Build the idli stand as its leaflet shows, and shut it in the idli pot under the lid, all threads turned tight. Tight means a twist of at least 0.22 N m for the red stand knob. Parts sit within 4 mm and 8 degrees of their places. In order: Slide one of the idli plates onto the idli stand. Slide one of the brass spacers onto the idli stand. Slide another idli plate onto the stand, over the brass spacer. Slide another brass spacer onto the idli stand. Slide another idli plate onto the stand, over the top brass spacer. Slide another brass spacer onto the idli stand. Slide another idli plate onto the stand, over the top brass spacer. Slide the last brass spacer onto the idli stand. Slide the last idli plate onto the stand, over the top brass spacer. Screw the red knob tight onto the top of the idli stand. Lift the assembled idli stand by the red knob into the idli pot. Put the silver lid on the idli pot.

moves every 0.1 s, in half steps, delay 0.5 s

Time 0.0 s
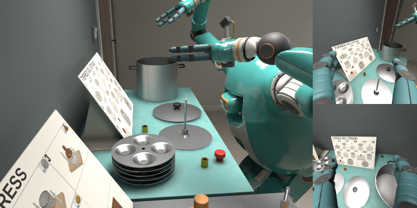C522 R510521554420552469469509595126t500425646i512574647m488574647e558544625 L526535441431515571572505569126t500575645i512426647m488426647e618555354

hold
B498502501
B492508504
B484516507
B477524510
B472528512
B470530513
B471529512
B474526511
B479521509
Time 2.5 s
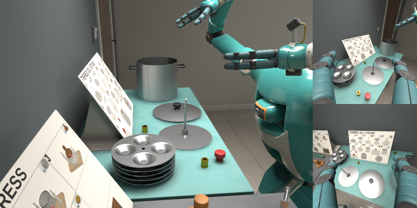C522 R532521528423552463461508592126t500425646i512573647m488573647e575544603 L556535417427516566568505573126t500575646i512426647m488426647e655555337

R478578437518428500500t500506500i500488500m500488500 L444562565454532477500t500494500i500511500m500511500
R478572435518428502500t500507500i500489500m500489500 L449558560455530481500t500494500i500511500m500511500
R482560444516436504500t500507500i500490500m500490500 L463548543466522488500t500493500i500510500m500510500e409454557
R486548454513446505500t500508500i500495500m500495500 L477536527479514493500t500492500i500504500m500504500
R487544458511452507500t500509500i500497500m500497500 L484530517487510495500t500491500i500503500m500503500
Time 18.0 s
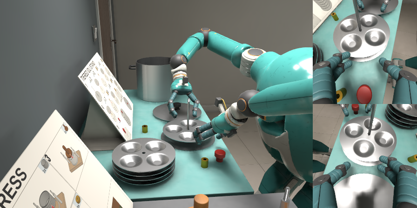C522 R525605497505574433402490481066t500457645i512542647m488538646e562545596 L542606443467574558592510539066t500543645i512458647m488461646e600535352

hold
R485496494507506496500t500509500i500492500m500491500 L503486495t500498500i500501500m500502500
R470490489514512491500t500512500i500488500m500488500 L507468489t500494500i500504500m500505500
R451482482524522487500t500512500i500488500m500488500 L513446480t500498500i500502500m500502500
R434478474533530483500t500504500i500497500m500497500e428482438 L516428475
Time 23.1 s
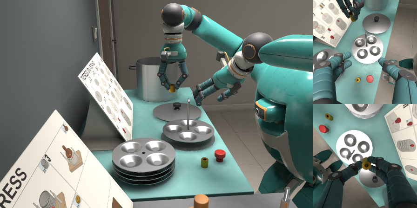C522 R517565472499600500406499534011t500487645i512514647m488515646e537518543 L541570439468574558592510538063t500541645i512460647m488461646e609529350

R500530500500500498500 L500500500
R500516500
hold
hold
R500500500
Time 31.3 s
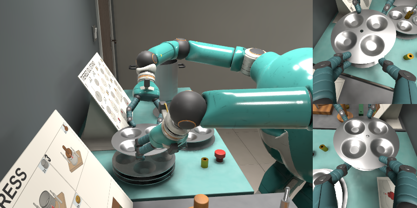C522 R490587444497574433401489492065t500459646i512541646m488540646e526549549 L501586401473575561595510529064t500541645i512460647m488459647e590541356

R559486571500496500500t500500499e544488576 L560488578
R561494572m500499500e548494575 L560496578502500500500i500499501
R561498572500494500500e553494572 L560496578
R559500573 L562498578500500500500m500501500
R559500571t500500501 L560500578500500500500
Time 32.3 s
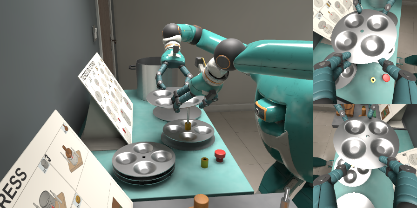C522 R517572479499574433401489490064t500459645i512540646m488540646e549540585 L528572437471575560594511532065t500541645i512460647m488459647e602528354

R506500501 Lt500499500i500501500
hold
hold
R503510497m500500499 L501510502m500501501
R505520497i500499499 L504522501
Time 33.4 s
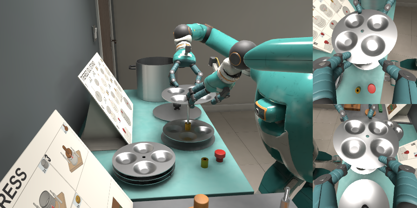C522 R526576490500574433401489489063t500459646i512540647m488539646e562541595 L537577448471574560594510533064t500541646i512460647m488461647e602526355

Ri500500501
R500502498 L500500502
R500500498m500501501
hold
Rt500498500i500501500m500503500 L500500502t500501500i500498500m500498500
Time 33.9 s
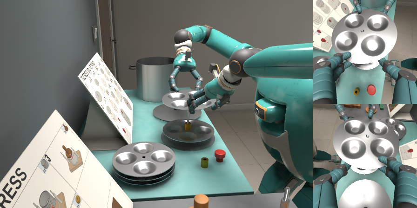C522 R527580490500574433401490489064t500459646i512540646m488539646e562541595 L537581448471574560594510533064t500541646i512460647m488460647e601527355

R501508496i500501500 L500506502t500502500m500497500
R503516497i500501500 L499514504i500498500
R503528497 L499528504t500502500
R501540496 L500540502t500501500i500499500m500498499
R501556496 L500556502502502500500
R502566499 L500566502
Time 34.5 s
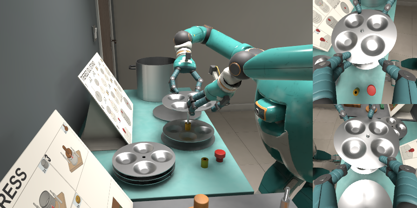C522 R527581490500574433401489489066t500458646i512541647m488542647e561542595 L537582448471574560594511533065t500541646i512459647m488459647e601527355

R502562499 L501560502500502500500
R503550497498498500500m500499500 L501546504m500500501
R503532497 L501532504m500501501
R504520499 L501518502
R510508500 L507508506
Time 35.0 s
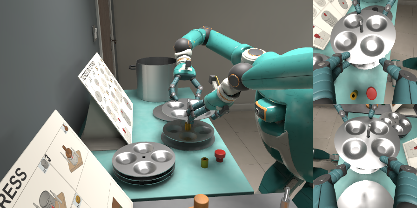C522 R527590490500574433401490489069t500457646i512542647m488543647e561544595 L537591448471574560594510533069t500543646i512458646m488457646e599528356

R518502504 L516502510
R523500505m500498500 L522498513m500502500e502498499
R523500507 L520498511i500502500m500503500e502500499
R512500511i500498500m500497500 L515500499m500504500e508500494
R503498515 L507498487e513506487
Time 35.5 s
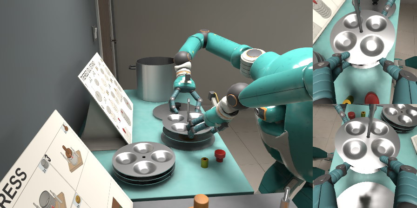C522 R527602491500574433401490489069t500457646i512542647m488543647e560547596 L538603448471574560594510533069t500543646i512457646m488457646e595530357

R497492522 L505492479e522508478
R494484527 L506484475m500501500
R494474527502500500500m500501500 L506474475m500499500
R495470521i500501500 L504470476
R495478511 L501478486
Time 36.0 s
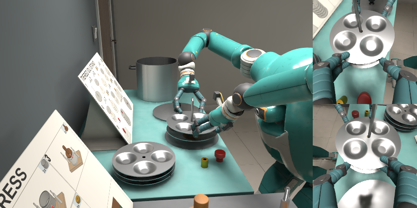C522 R531603493500574433401489488069t500457646i512543647m488543647e563546597 L542603449471574560594511533069t500543646i512457646m488457647e596529357

hold
hold
R500500500
hold
Le502484509
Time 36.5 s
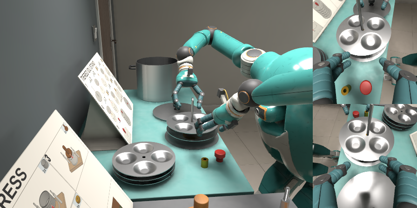C522 R530597499500574433401489488067t500457646i512541647m488541647e570543600 L543598443471574560594511532068t500543646i512458646m488459647e604531351

Le502468517
L500500500e503462521
Le503462523
L500502498e503466523
Le502466525
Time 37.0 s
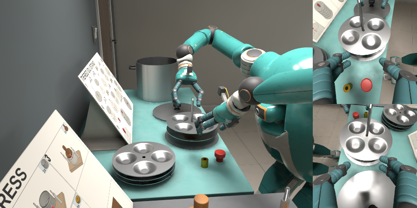C522 R529596500500574433401489488068t500457646i512542647m488542647e570543600 L543597442471574561594510532068t500543646i512458646m488458647e604530352

L499500498e502468525
Le502470525
L498500500498498500500e502472525
L500502498e503476523
Le501480521
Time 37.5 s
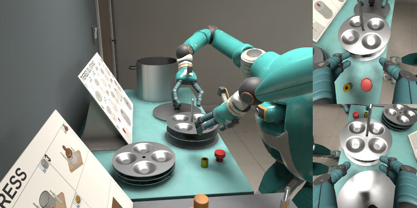C522 R529596500500574433401489488068t500457646i512542647m488542647e570543600 L543597442471574561594510532068t500543646i512458646m488458647e605522356

hold
hold
hold
hold
L499498498
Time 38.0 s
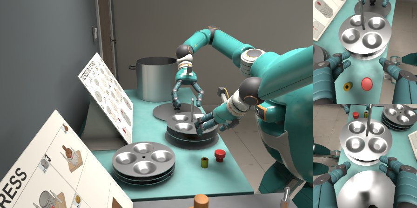C522 R529596500500574433401490488068t500457646i512542647m488542647e570543600 L543597442471574560594510532068t500543646i512458646m488458647e606514363

L496494491500498500500
L495490485500494500500
L494488480500492498500
L494484474500490498500
L491480467500488498500
L491476461502486499500
L490474456503484497500
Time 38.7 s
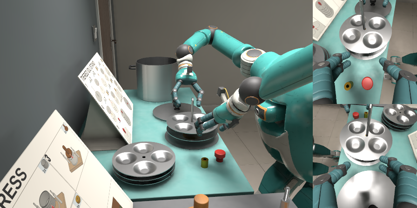C522 R529596500500574433401490488068t500457646i512542647m488542647e570543600 L543597441471574560594510533068t500543646i512458646m488458647e607513364

L493472453503484495500e539510474
L493470451505482495500e542516471
L496470448507478496500e546516472
L498472446508478494500e546520472
L500474447508478492500e542526471
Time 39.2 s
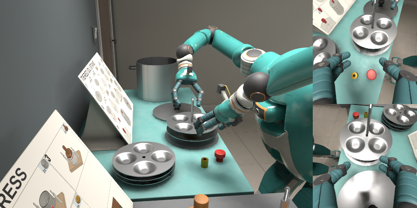C522 R529596500500574433401490488068t500457646i512542647m488542647e570543600 L541591432465574558589508544068t500543646i512458646m488458647e616512360

L502478447511478490500e540532468
L504480449513478489500e536538467
L507486452514478485500e530544468
L508492459514480483500e524550467
L506498464516482483500e516554469
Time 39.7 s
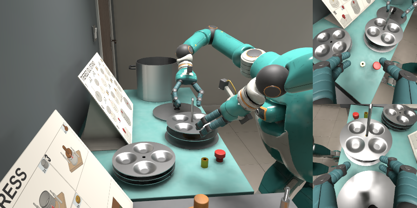C522 R529596500500574433401490488068t500457646i512542647m488542647e570543600 L540583417459572555580500560068t500543646i512458646m488458647e628518351

L504504472517482481500e507556471
L505510481515484479500e498558473
L505514489514488477500e485560476
L500516498512490476500e472560479
L499520506510492476500e467556482
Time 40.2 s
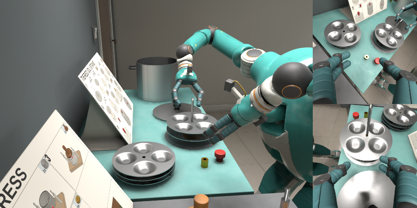C522 R529596500500574433401489488068t500457646i512542647m488542647e570543600 L541579404457571556565481574068t500543646i512458646m488458647e636531342

L497522514506494475500e456550488
L495524521503494472500e442550493
L494522527500496473500e439540498
L493522531496498474500e437530504
L492520533491500475500e428522510
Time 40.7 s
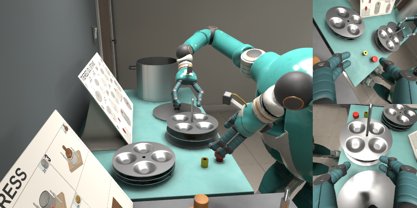C522 R529596500500574433401490488068t500457646i512542647m488542647e570543600 L542582401464571561550460577068t500543646i512458646m488458647e633545337

L494520536488500474500e427516514
L494516534485498478500e430508518
L493512531482498481500e431500523
L493510531477498484500e432488527
L493508529475498486500e435482530
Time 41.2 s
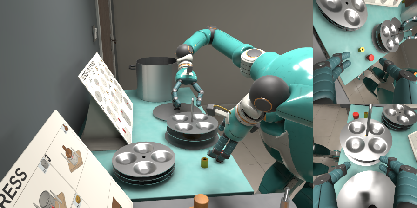C522 R529596500500574433401489488068t500457646i512542647m488542647e570543600 L541589408482578560533448578068t500543646i512458646m488458647e613558336

L490504524474496490500e441480531
L492504519473494492500e447476533
L492500517475494494500e453476532
L492498515474496496500e457472533
L493498511476496498500e464474531
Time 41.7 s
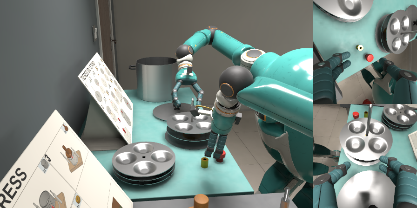C522 R529596500500574433401489488068t500457646i512542647m488542647e570543600 L540593416498590544523457587068t500543646i512458646m488458647e594556342

L492494508477494501500e468476530
L494492507479494501500e473476529
L495492505483496502500e480476524
L495494503485496503500e485478519
L496496501487496501500
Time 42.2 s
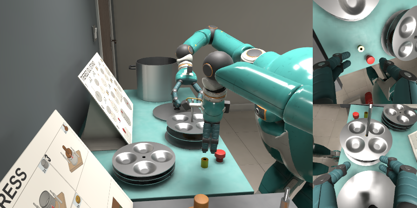C522 R529596500500574433401490488068t500457646i512542647m488542647e570543600 L538594421503598521516479596068t500543646i512458646m488458647e581550352

L496496501491498502500
L498498501
hold
L500498500500498500500
hold
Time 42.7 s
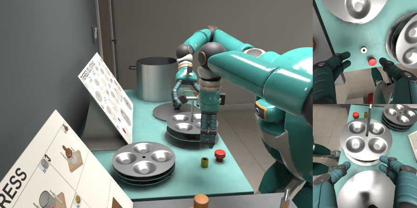C522 R529596500500574433401490488068t500457646i512542647m488542647e570543600 L536592421501600504512496599068t500543646i512458646m488458647e576544357

L500500500
Rt500502500i500498500m500498500 L500502500t500498500i500503500m500503500
R497488495t500503500 L500512500t500489500i500511500m500511500
R492470490t500501500 L500526500t500488500i500512500m500512500
R486446482t500501500 L500544500500502500500t500493500i500506500m500506500
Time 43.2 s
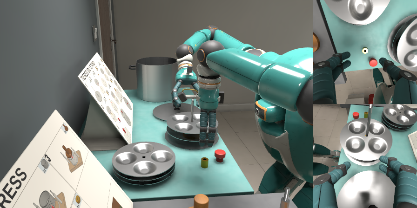C522 R529596500500574433401489488068t500457646i512542647m488542647e570543600 L536591422500600500510500599068t500543646i512458646m488458647e575543359

R483422477 L500556500t500493499i500505499m500505499
R484408482e481484485 L502550500t500498500i500502500m500502500
R488404491 L502536500t500494499i500504500m500504500
R496416509 L500518500t500486496i500511498m500511498
R506440528 L500506500t500498500i500501500m500501500
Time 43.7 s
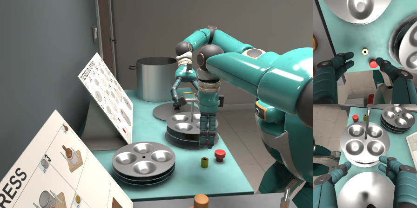C522 R528589497500574433401490488065t500459646i512541647m488540647e568543599 L536597422500600500511500599047t500533646i512468647m488468647e575546358

R509470533 L500500500t500504502
R508496527 Lt500507502i500496501
R507516516
R503526505
R500520500
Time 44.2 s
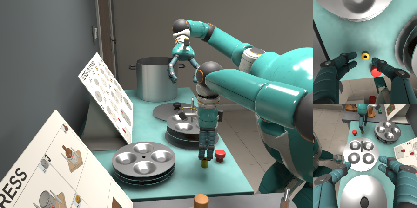C522 R526567498500574433401490488064t500459646i512540647m488540647e567539597 L536605422500600500511500599029t500522643i512476645m488476646e574550357

R500508500
hold
hold
L503514503t500498500i500502500m500502500
L507528504t500495500i500504500m500505500e498508501
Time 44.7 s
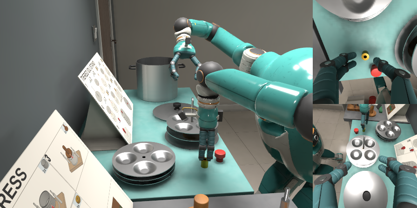C522 R527569502500574433401490488064t500459646i512540647m488540647e571539599 L536605421500600500511500599040t500529645i512472646m488472646e574550357

L505534503i500504500e498508501
L502530500t500495500i500504500m500505500
L500522500t500495500i500504500m500504500
L500512500t500495500i500504500m500504500
L500504500t500495500i500504500m500504500
Lt500495500i500504500m500504500
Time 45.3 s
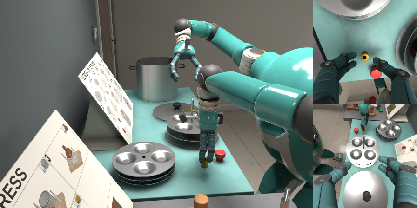C522 R527570502500574433401490488064t500459646i512540647m488540647e571540599 L536608422500600500511500599036t500527645i512474646m488474646e574551357

Lt500495500i500504500m500504500
Lt500495500i500504500m500504500
Lt500495500i500504500m500504500
Lt500501500i500499500m500504500
Lt500498499i500501500m500501500
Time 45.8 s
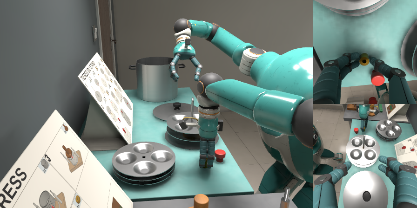C522 R527570502500574433401490488064t500459646i512540647m488540647e571539599 L536613422500600500511500599022t500519645i512480646m488480646e574553357

L500498500t500493497i500505498m500503498
L500484502t500489496i500508498m500506498
L499464506500502500500
L498440518500508500500i500507498m500507498
L498420534500514500500
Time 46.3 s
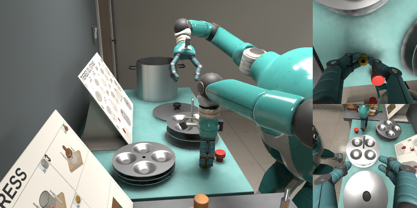C522 R527570502500574433401490488064t500459646i512540647m488540647e571539599 L536613422500600500511500599014t500515646i512483647m488485647e574553357

L497412549498520500500
L495410558498524500500t500491496i500509497m500508497
L493412564500524500500t500489496
L493414566500524500500t500488495i500510496m500510496e473452563
L491418572500526500500
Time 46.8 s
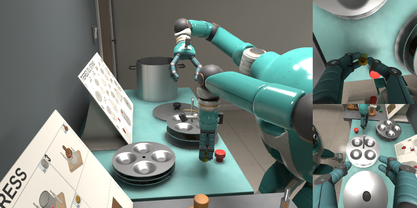C522 R527570502500574433401490488064t500459646i512540647m488540647e571539599 L536606424500600500514500599011t500513645i512483647m488485647e573550359

L492422578500530500500e480446575
L491434584498534500500e484444585
L490444588498536501500e483458590
L489468584500538502500e483480580
L490494570500538500500e489488565
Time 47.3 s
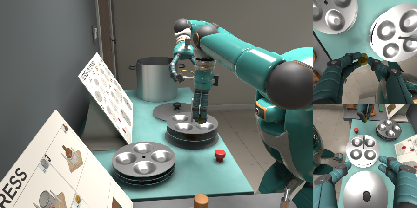C522 R527570502500574433401490488064t500459646i512540647m488540647e571539599 L535581440500600500535500594011t500512645i512484647m488486646e565538373

L491518545500526500500e495492538
L495532521502514500500e495504511
L499536506502506500500e495512497
L500532500
L500518500
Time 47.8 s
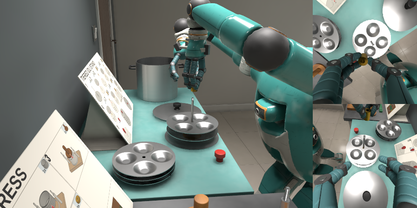C522 R528570502500574433401490488064t500459646i512540647m488540647e571540599 L532565465500600499567500575010t500512645i512484646m488486646e559526400

hold
hold
hold
L502500500
L507502504
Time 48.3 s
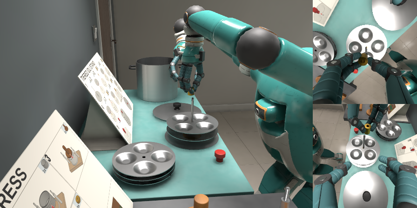C522 R527570502500574433401490488064t500459646i512540647m488540647e571539599 L531572469500600500574500568010t500512645i512484646m488486646e558527401

L509502504
L511502505
L507504504
L504506501
L502510500
L500512500
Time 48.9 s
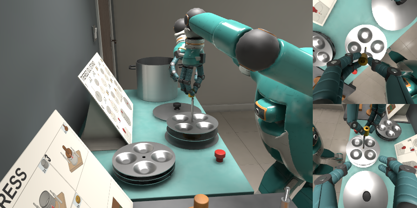C522 R527570502500574433401490488064t500459646i512540647m488540647e571539599 L532573470500600500574500568010t500512645i512484646m488486646e558528401

L500512500
L500512500
L500510500
L500510500
L500510500
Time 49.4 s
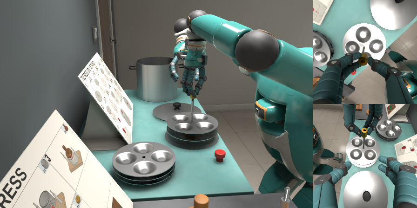C522 R527570502500574433401490488064t500459646i512540647m488540647e571539599 L533575470500600500573500568010t500512645i512484646m488486646e557528401

hold
L500500500
hold
hold
L500500500
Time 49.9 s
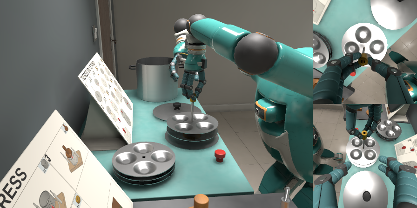C522 R528570502500574433401490488064t500459646i512540647m488540647e571539599 L533578470500600500573500568010t500512645i512484646m488486646e557530400

hold
hold
L500516500
L500532500
L500552502t500493497i500507498m500506498
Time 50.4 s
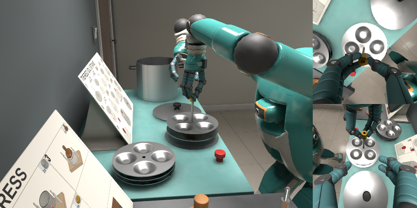C522 R527570502500574433401490488064t500459646i512540647m488540647e571539599 L533578470500600500573500568010t500512645i512484646m488486646e557530400

L500564502
L502564500
L502554500
L501538502
L501522502t500491496i500508497m500508497
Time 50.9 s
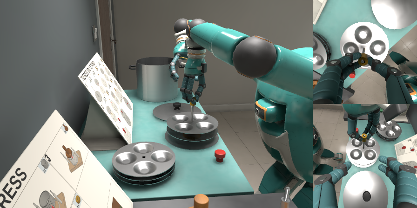C522 R527570502500574433401490488064t500459646i512540647m488540647e571539599 L533584471500600500573500568011t500512645i512484646m488486646e556533400

L500510500t500490496i500509497m500509497
Lt500489495i500510496m500510496
Lt500491496i500509497m500508497
Lt500493497i500507497m500507497
Lt500495498i500505498m500505498
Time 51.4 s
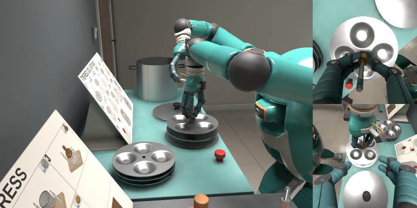C522 R527570502500574433401490488064t500459646i512540647m488540647e571539599 L533597471500600499573500568011t500513645i512484646m488486646e553540399

L501498502t500498499i500502499m500502499
L501496502t500501500i500499500m500499500
Lt500502500i500498500m500498500
Lt500503500i500497500m500497500
L500500500t500504500i500497500m500496500
L500498500t500513500i500488500m500488500
L500484500t500521500i500481500m500480500
L498464500t500521500i500482500m500481500
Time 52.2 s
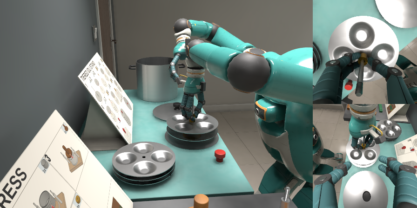C522 R527570502500574433401490488064t500459646i512540647m488540647e571539599 L533597471500600500573500568014t500514645i512482646m488484646e553540399

L498438500t500514500i500490500
R499500498 L500420498i500496500
R491504486 L499420498m500498500e515458506
R478508470 L495432495e516462502
R460512450 L489450477502502500500
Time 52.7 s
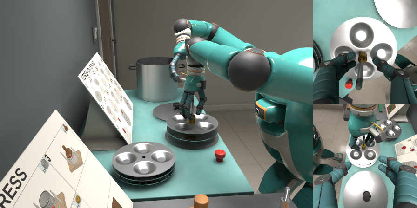C522 R527570502500574433401490488064t500459646i512540647m488540647e571539599 L533595471500600500573500568046t500531646i512467647m488468647e554539399

R447516430 L482466455505506503500
R440522416500502500500 L469480429511508505500
R435522411 L460490408515512508500
R433522408e419512424 L456500397518514510500
R433526408498502501500e429506418 L455506395520516511500
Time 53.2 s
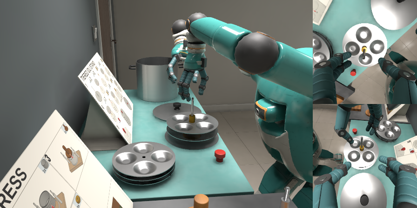C522 R523571495500574433401490488064t500459646i512540647m488540647e563540595 L532574469500600501574500567063t500541645i512461647m488460647e558529399

R435528409e437510417 L455512395520516511500
R436530413500504500500 L457516395522516513500
R438538416 L456520397521518515500
R443548421 L456528397521518517500
R458552441498504501500 L456532397523518518500
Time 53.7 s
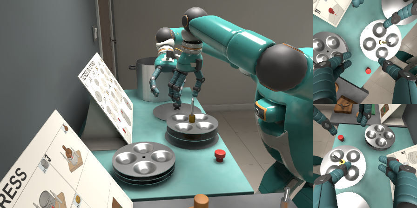C522 R505577471500574433401490489064t500459646i512540647m488540647e539544575 L522572444493598517581496558063t500541646i512461647m488460647e565535374

R476552463 L458536400524520520500
R489544485 L458544406523520524500
R497534497 L463550413523518524500
R500520500 L472554434520516521500
L481552457517512516500
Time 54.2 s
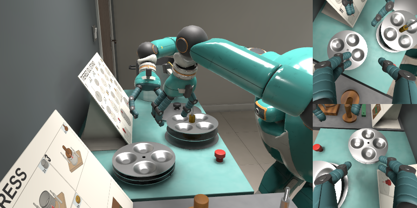C522 R490587450499574433401490490064t500459646i512540647m488540647e528549555 L510577419484592537589497545063t500541645i512461647m488460647e576546357

L490544479508506510500e512524491
L497532495501502504500e507510496
R500498502 L501516502e502504499
L501506502
hold
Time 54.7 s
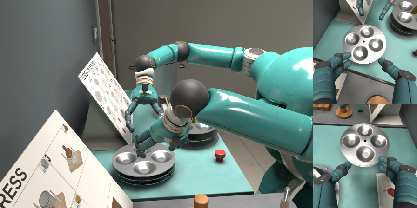C522 R487597447498574433401489492064t500459646i512540647m488540647e526555551 L500591396474575561595509529063t500541645i512461647m488460647e587563346

hold
R501514494 L501516504
R502530490 L502532511
R502540492 L500540510
R501538494 L501538506
